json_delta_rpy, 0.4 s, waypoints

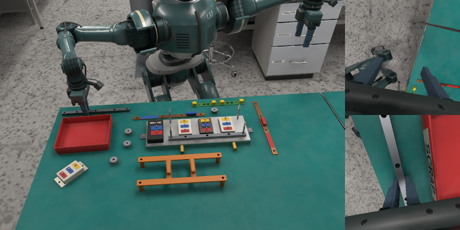R 173 -512 14, 1 0 -100, 93 -36 1, 13. L 361 340 207, 0 -3 -100, 92 -38 1, 80. Base. Camera 1143 -520 780, -69 27 -67, 40 92 -4

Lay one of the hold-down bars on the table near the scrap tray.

{"right": {"position": {"x": 0.4, "y": 0.9, "z": 0.5}, "rotation": {"roll": 0.0, "pitch": 0.1, "yaw": 0.0}, "grip": 0.24}, "left": {"position": {"x": 0.2, "y": -0.8, "z": 0.1}, "rotation": {"roll": 0.1, "pitch": 0.0, "yaw": 0.0}}}
